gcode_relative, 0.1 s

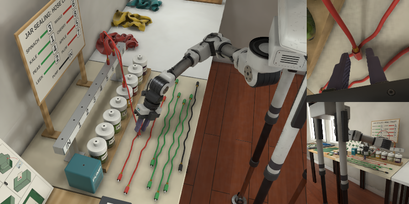R 681 97 832, 29 33 -90, -60 -67 -44, 26. Base. Camera 381 1006 1896, 19 -70 -69, -97 -26 0

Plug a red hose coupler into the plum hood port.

G91 G1 X0.9 Y1.1 Z-2.2
